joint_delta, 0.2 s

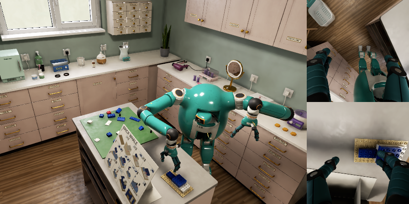R joints 79 65 -57 93 87 -93 -5, 513 -265 85, 1 1 -100, 64 77 2, 92, tips 0 -55 146, 12 54 147, -12 54 147. L joints 99 66 -50 111 -70 110 -18, 399 183 266, 0 -1 -100, 0 -100 1, 126, tips 0 75 145, 12 -74 147, -12 -74 147. Torso joints 467. Base. Camera 1511 -339 1105, -86 -4 -50, -8 100 5

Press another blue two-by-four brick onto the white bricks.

R439604529588530521447501t500500500i500500500m500501500 B500500500
